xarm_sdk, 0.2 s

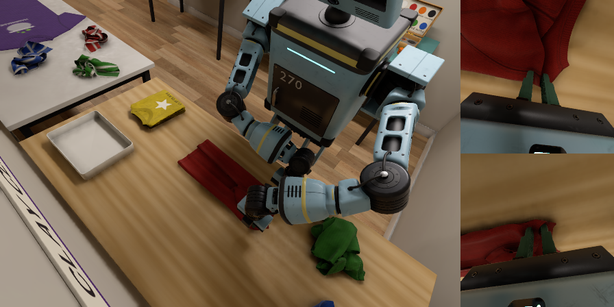R 326 152 23, 23 -1 -97, 0 100 -1, 16. L 466 141 23, -15 -2 -99, 0 100 -2, 16. Base. Camera 831 268 844, -51 -37 -78, -68 73 10
right.set_servo_cartesian([325.7, 152.4, 22.9, -179.5, 13.6, -179.6])
right.set_gripper_position(123)
left.set_servo_cartesian([465.8, 140.6, 22.8, -178.9, -8.5, 180.0])
left.set_gripper_position(124)
base.move(0.0, 0.0, 0.0)

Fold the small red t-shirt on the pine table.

right.set_servo_cartesian([326.0, 156.3, 23.9, -178.3, 13.7, -179.4])
right.set_gripper_position(162)
left.set_servo_cartesian([465.3, 145.1, 23.4, -177.7, -8.3, 179.8])
left.set_gripper_position(163)
base.move(0.0, -0.2, 0.0)
